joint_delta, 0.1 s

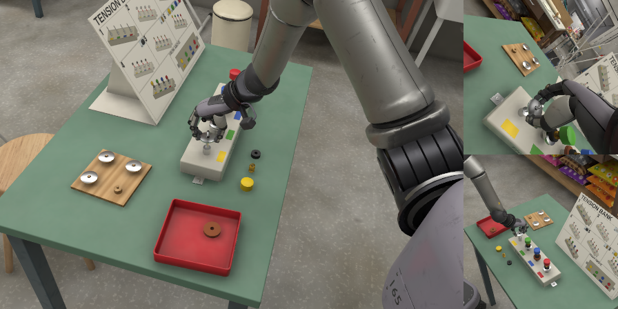R joints 147 32 -54 115 -72 33 41, 329 -487 93, 0 0 -100, 94 -34 0, 28, tips 12 18 104, 20 59 105, 5 59 105, -8 37 47. Torso joints 775. Base. Camera 399 200 724, -13 -70 -70, -99 9 10

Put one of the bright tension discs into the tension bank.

R464529523487548509451485t501517496i499493499m500491497r500500500 B500500500
